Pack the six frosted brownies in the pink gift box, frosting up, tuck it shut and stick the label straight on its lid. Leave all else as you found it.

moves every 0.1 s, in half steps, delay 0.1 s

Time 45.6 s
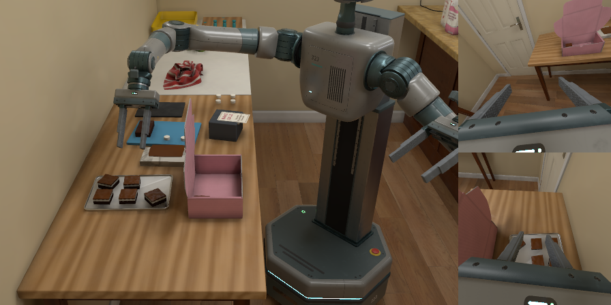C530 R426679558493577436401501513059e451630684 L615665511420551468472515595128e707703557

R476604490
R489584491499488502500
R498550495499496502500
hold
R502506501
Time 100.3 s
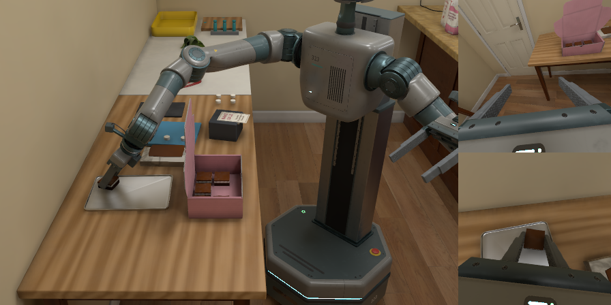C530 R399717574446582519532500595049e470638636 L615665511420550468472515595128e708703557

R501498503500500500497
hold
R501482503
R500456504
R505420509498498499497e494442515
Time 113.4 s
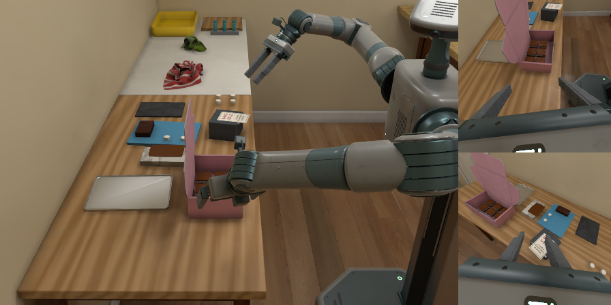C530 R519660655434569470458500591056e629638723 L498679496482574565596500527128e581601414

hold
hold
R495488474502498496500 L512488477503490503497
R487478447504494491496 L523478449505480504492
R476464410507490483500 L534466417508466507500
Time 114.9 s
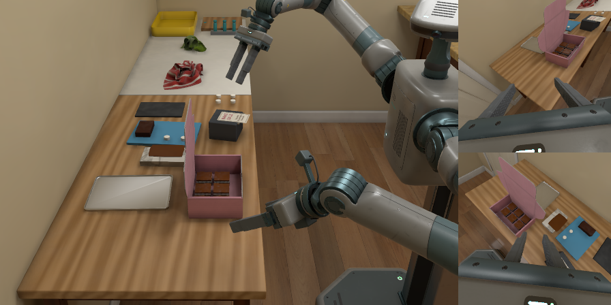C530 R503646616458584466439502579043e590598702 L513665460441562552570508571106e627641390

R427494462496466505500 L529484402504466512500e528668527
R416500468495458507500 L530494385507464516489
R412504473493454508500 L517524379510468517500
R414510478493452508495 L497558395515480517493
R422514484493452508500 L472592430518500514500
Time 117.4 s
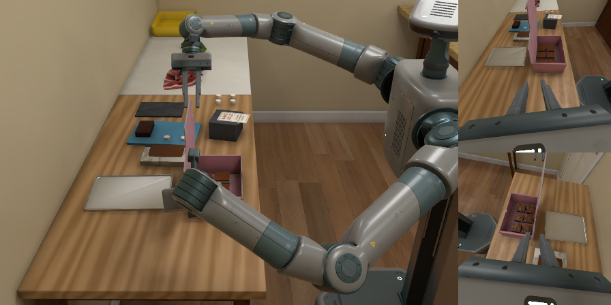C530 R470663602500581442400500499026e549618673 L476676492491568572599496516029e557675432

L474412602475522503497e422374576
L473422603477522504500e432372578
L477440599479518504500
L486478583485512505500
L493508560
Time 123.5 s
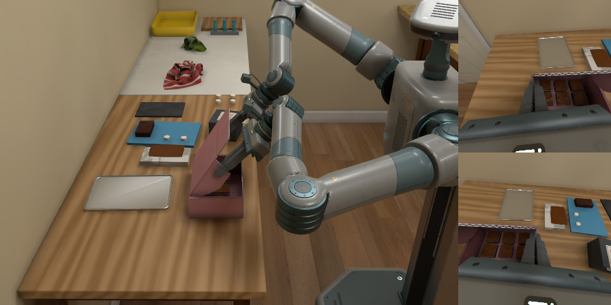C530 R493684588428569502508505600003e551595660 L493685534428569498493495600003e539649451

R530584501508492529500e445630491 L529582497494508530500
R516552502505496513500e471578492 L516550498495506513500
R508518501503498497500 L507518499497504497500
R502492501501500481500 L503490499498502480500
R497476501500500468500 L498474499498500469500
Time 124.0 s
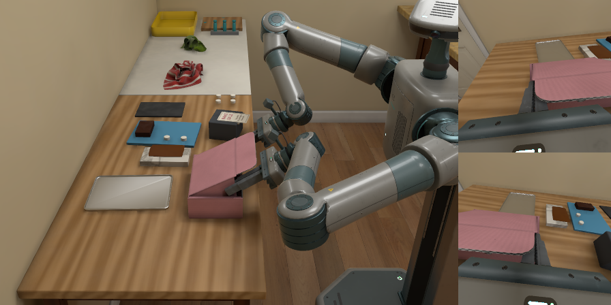C530 R498698588416554500502503600003e542615658 L498698533416554501499496600003e540659450

R493468501500500463500 L494466500500500463500
R491464501499500465500e537432520 L491464501501500466500
R491468501499500471500e530444512 L491466501501500470500
R494472500498500478500 L493472501500500478500
L496480500501500487500
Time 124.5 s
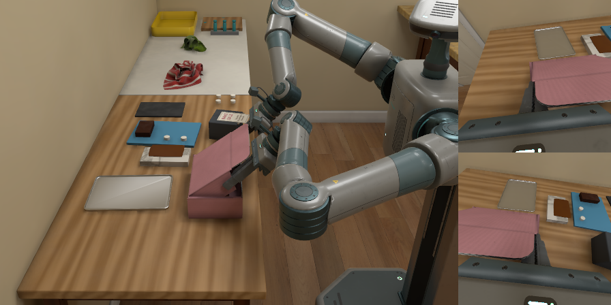C530 R497693589431573500502502600002e548602662 L497693533431573501498497600003e540650448

R500488500498502495514 L500488500500500496514
hold
hold
hold
hold
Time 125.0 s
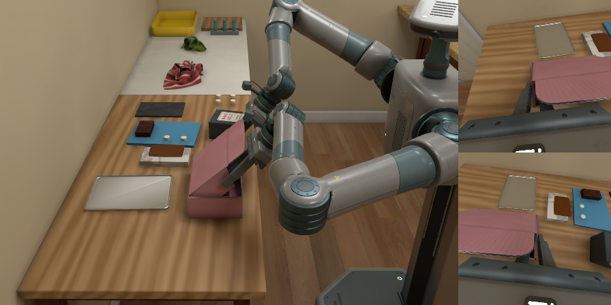C530 R497691589436577500503503600016e550599663 L496691533436577501498498600017e540647449

hold
R520478499 L520478499
R539458501500498500500 L538458498
R553444513500492500500e539462531 L553444487500508500500
R553446528500482500503 L554446472500516500503
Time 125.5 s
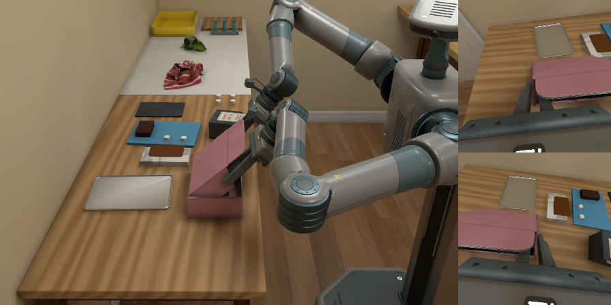C530 R499687589436577499503503600016e551597663 L499687533435576501498498600017e540646449

R537464547500470500500 L539464453500528500500
R517482559500460500500 L519486443499538502500e573498385
R495494561501452498500e581552630 L503506439497544507500e590514375
R482498555502450496496e577560620 L494518441495546513500e594524381
R468494547500450494500e562566597 L489524448494546521500e592534395
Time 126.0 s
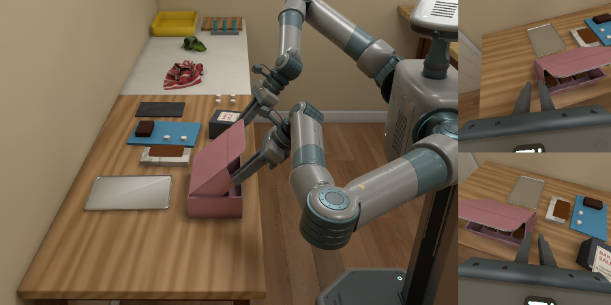C530 R504682598438577485479503598019e565596682 L505683524436575514520499598020e549643433

R457492537501450492496e546552568 L484526455492542525503
R446492526502448494500 L482528460492540529500
R439492512501448498500 L481528466491538533500
R432492503499448502500 L482526471491538533500
R427492494498448506497 L486520475491538533500
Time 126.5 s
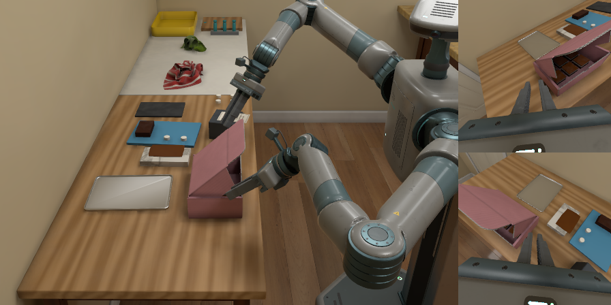C530 R495681604451580466447504585013e574606696 L501688515429564530547510588023e567650414

R425494489497448507500 L489514480494538532500
R425496482496450509500 L493510486494540532500
R427500479494450509500 L496506490496540531500
R427502477494450510500 L499502493496540531500
R432504477493448508500 L500496496497540529500e550492473
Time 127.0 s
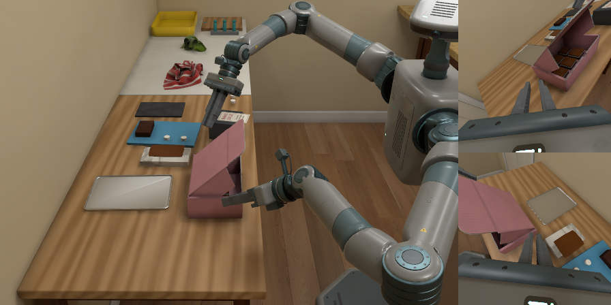C530 R479681601463577449421503561009e568614694 L498691512427550547564527572023e582654404

R438506477493448508503 L502492501497542529500
R445508476493448508503 L505486504499542530500
R450512475493450506494 L509486506499542528503
R456514476495450507500 L511482509501544529500
R463518474496450505491 L511476509502542527500
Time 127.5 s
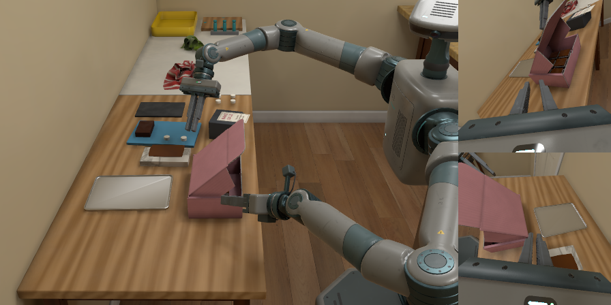C530 R467683597481574435405502530003e555628685 L499690512435537566575542551026e591652399

R472524473496454505500 L511472509502540527500
R477528471497458503500 L511470509504534523500
R485536464497462503500 L515466510504534523500
R489550448497468501500 L518462514504536523500
R496564436497476501500 L524456516505540524500e465434522
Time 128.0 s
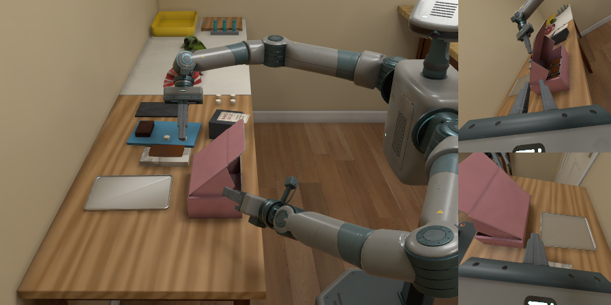C530 R461688591501571430400500499000e543638668 L501685514449525582578555532026e590639399

R500564435 L527452519505542524500
R504552448 L530448521508544523500
R506532468 L531444524508544523500
L533442526510544523500
L533440531511544522500
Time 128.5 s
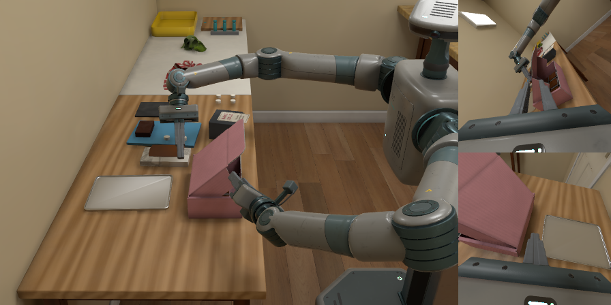C530 R461699580506571430400500491000e537645656 L506675517472514595574566512026e584628403

R502498501500500500500 L530446538511540520500
R501498503 L522458548509530515500
L513476548507520509500
L507486535
hold
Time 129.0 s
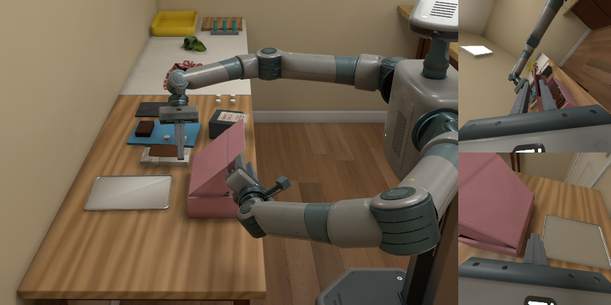C530 R461699580506571430400500491000e537645656 L510667525493506600568574501026e576626409

L503496508
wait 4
R504498502
L501498503
hold
R503498503
hold
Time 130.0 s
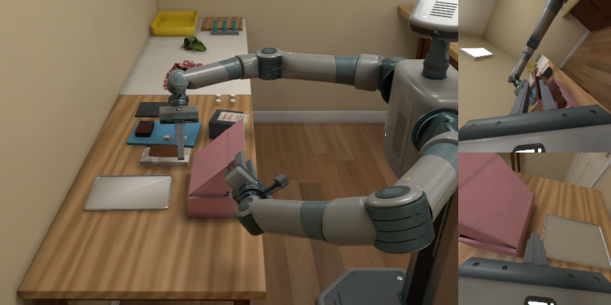C530 R461699580506571430400500491000e537645656 L510666527493505600567574500026e574626410

hold
hold
R508512486e497506490 L502498516
R514528471e495510487 L501498530499500502494
R520540461 L500498548
R523540460 L497500555
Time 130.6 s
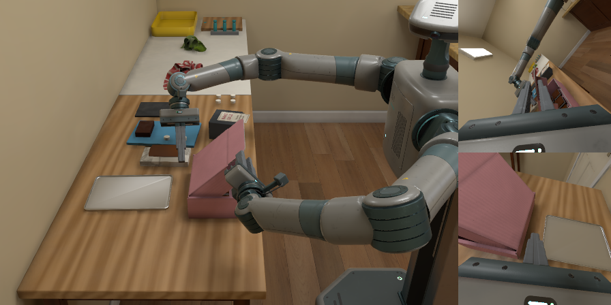C530 R462702578506571430400500491000e537646656 L510666529494505600567574500020e573626411

R527530470 L498500558
R529518482 L499500556500500500496
R523508492 L501500546
L500500537
L501500524
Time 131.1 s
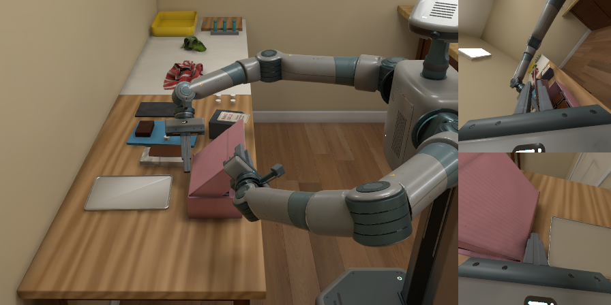C530 R466707572506571430400500491000e538648658 L509666540494506600567574500016e567627416

hold
hold
L502498501499500502494
hold
L502496501500500500496
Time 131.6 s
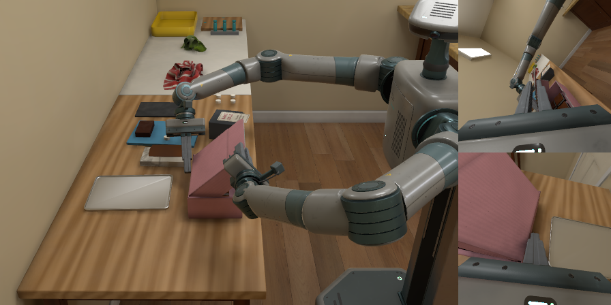C530 R466707572506571430400500491000e538648658 L509667542494506600567574500009e565628417

L502498501500500500497
hold
L504498502500500500497
hold
hold
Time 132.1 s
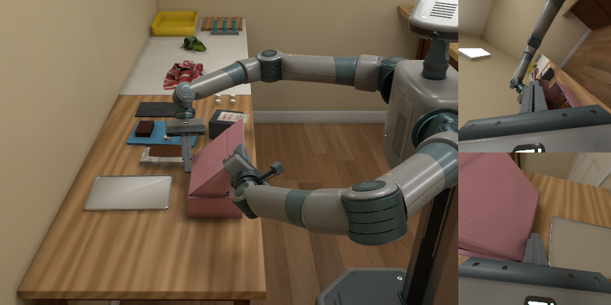C530 R466707572506571430400500491000e538648658 L509667542494506600567574500002e565627417

L504498502501498503504
L506504500500498515500
L511510500501500530500
L513516501500500543500
L514518502499500549500
L513520501500500552500
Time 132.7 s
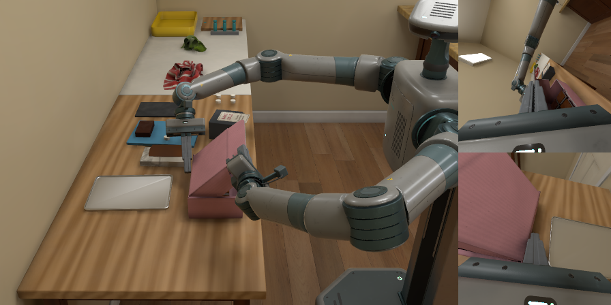C530 R467707572506571430400500491000e538648658 L510668542493505600557582500002e566631415

L511520500500500552500
L509522499500500552500e502534494
L508522501499500551500e497526501
L506522500499498551504e497526501
L506524502499498551500e497528501
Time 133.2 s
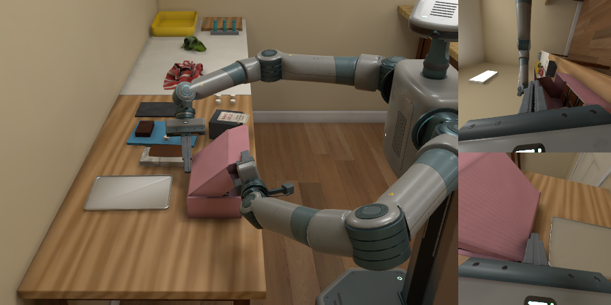C530 R466707572506571430400500491000e538648658 L512672542492502600526597500003e567638414

L502522501500498552500e494526504
L502522501500500552500
L499522502499500551500e490524509
L497522501499500551500e490522509
L497522501498498553500e489524511
